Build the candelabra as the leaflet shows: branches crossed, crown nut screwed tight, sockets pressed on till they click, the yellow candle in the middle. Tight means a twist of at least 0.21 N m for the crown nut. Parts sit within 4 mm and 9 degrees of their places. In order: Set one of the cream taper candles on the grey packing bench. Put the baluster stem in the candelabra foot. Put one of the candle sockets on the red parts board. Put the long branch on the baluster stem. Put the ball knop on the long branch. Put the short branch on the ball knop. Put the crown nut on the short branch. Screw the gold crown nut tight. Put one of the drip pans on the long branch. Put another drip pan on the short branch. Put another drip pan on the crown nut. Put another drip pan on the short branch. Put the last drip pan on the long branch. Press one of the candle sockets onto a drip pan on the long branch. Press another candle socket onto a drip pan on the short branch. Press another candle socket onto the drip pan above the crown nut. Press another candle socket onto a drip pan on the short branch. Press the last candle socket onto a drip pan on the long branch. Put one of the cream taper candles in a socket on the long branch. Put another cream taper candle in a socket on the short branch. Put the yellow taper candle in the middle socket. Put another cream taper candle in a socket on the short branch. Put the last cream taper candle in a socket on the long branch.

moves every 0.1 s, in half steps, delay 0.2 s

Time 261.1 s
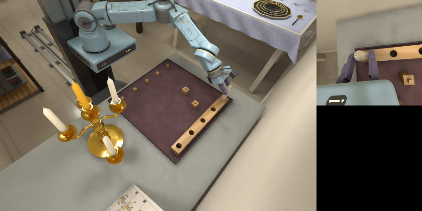C555 R583648370554570453435500424030e514605464

R501500503
hold
hold
hold
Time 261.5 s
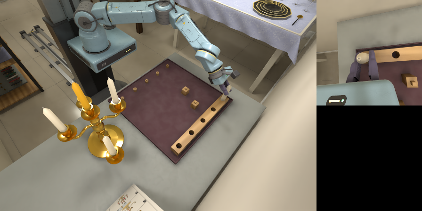C555 R584648371555569453435500424017e514605464

R500486500
R500470500
R500448500
R496436499
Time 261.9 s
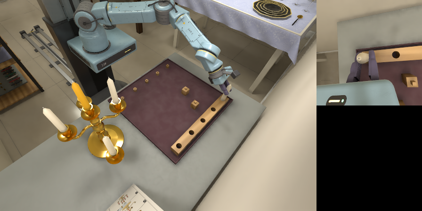C555 R584646371555569453435500424017e514603464

R482444497e493466506
R463462495500504500500e496474516
R439474492500508500500e496474526
R417478488500510500500
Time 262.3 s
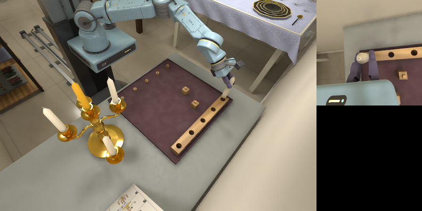C555 R581635370554569453434500424017e513596466

R403480485500510500500
R399480485499510502500
R395480484499512502500
R397480484500512500500e489468513
